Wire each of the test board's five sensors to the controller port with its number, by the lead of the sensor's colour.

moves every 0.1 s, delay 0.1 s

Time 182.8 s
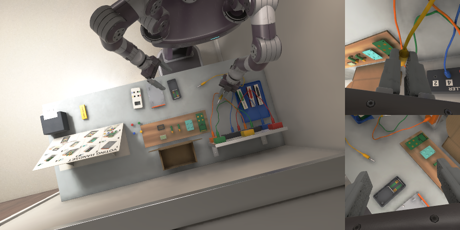C585 R495780316568563463470478407094e451675334 L570818297482584448594500467012e579700325

L514493448499467500500
L514499450500468500500
L509511459500475500500
L503523469500483499500
L499531480499492499500
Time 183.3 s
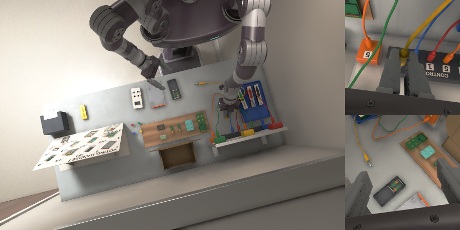C585 R495780316568563463470478407094e451675334 L575818273509584446599500517012e571703321

L497532489
L498521497500500500500
hold
hold
hold
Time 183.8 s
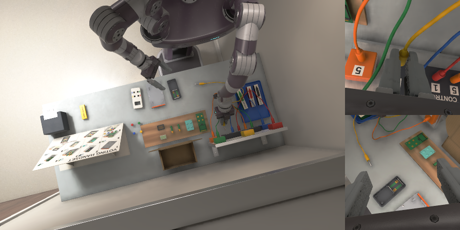C585 R495780316568563463470478407094e451675334 L574830266514583446597500524012e568715317

hold
hold
L501500500
hold
L501499500
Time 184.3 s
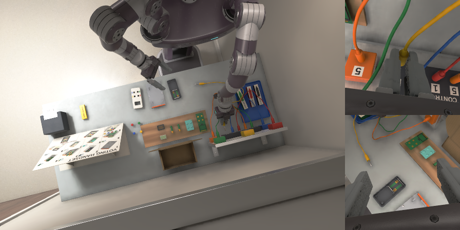C585 R495780316568563463470478407094e451675334 L574830266514583447597500524012e568716317

hold
L501499501
hold
L502499498
L503498492
L504498488499500501500
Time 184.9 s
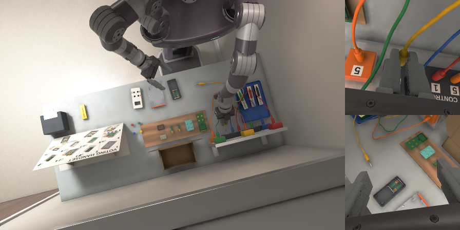C585 R495780316568563463470478407094e451675334 L575830264514583447597500524012e568716316

L505499488
L504499488
L504498486
L505499486
L506497484
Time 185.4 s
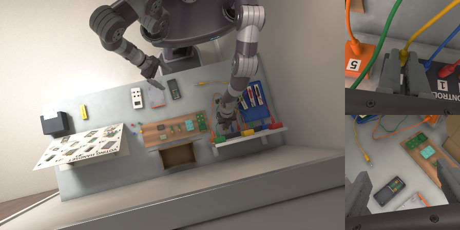C585 R495780316568563463470478407094e451675334 L576830259512584447597500524013e570718315

L506497482
L506497481
L507498480497500499500
L507499480
hold
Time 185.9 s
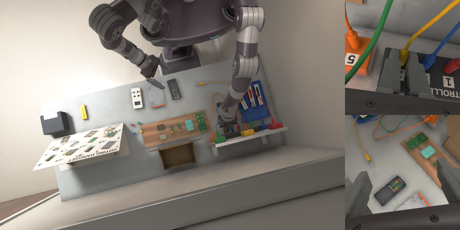C585 R495780317568563463470478407094e451675334 L577830254512585448597501523012e572719314

L505498487
L505498490
L503499495
L502499500
L501499502
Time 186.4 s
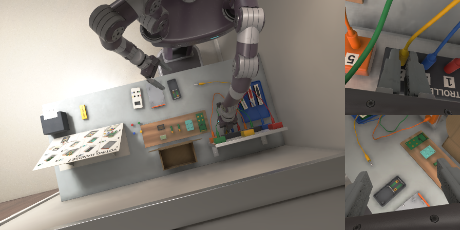C585 R495780316568563463470478407094e451675334 L577830254512584447597500523012e571719314

L501499504
hold
hold
L501499502500500500500
hold
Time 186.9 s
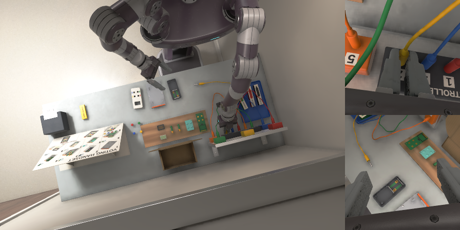C585 R495780316568563463470478407094e451675334 L577830254512583446597501523012e571719314

hold
hold
L501499501
hold
hold
hold
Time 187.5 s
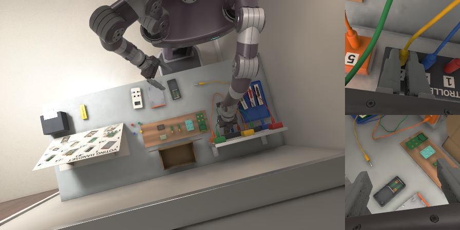C585 R495780316568563463470478407094e451675334 L577830254512583446597501523012e571719314

L501499501500500500514
hold
hold
L498490510499502500500
L495477523499506500500
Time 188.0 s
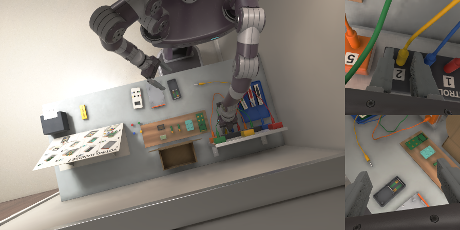C585 R495780316568563463470478407094e451675334 L577829256512583446598501522026e571717315

L491471534500515500500
L489474542500525500500
L487479547501532500500
L486481548501534500500
L486485548501534501500
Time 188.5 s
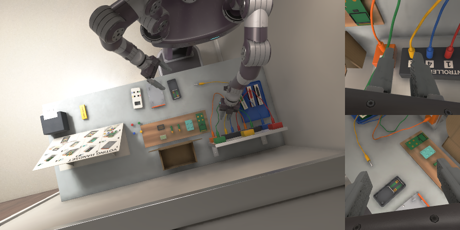C585 R495780316568563463470478407094e451675334 L571816277488583446597500478026e577700323

L486491548501534501500
L487501548501534500500
L487511548500534500500
L487520548500535500500
L488524548501535501500
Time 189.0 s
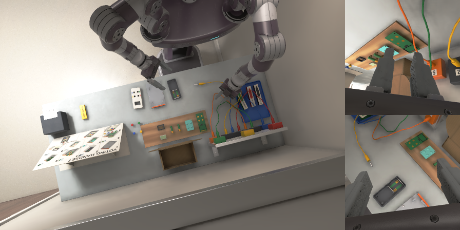C585 R495780316568563463470478407094e451675334 L564817299462584461571500429026e586698326

L489525548501533500500
L490525547500532500500
L490522546500528500500
L491517542500522500500
L493511531501514500500
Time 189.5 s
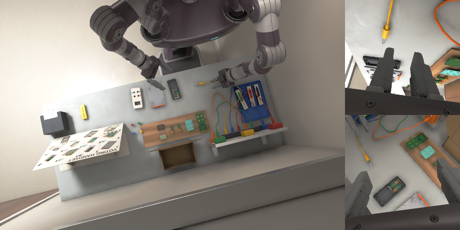C585 R495780316568563463470478407094e451675334 L559829323446584488521500402026e592711324

L497504514
hold
hold
hold
hold
L490513499499500500500
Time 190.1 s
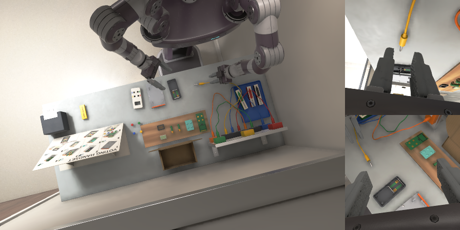C585 R495780316568563463470478407094e451675334 L557831329446584494513501401026e592714324

L480527497
L476531497
L479528497499499499500
L485522498
L492515500
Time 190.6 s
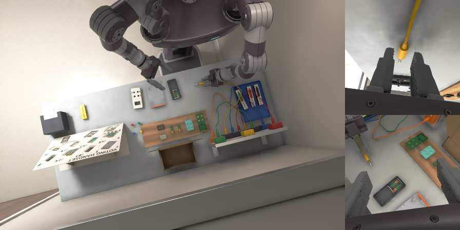C585 R495780316568563463470478407094e451675334 L548845327446584493513500401026e582727322

L497507501
L500502501
hold
L500499501500500500474
hold
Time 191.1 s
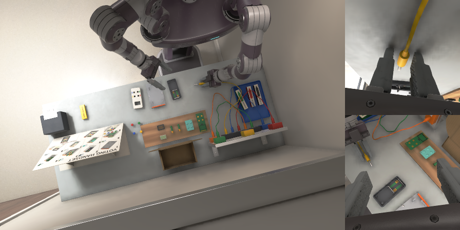C585 R495780316568563463470478407094e451675334 L546848327446584492514500401021e579731322

hold
hold
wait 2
L505479499500493500500
L510459498500486500500
L511450499500483500500
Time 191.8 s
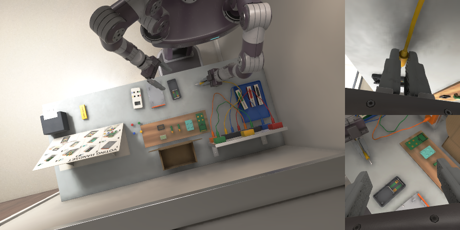C585 R495780316568563463470478407094e451675334 L548839326448584487523499403012e580722324

L511450499500482501500
L515451494500478501500
L520454488500474501500
L526459481500470501500
L530465475500467501500
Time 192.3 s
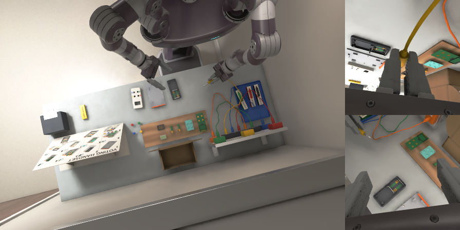C585 R495780316568563463470478407094e451675334 L557815321458584466562500422012e585698331

L533469472500466500500
L533471472500465500500
L533476470500465500500
L532482467500465500500
L532490463500465500500
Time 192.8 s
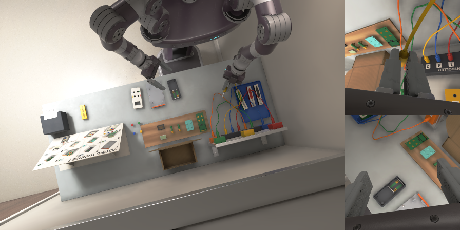C585 R495780316568563463470478407094e451675334 L574801305485584448596501474012e583684336

L532496460499465499500
L530500459499469499500
L527502459500474500500
L521503461500484500500
L515503465
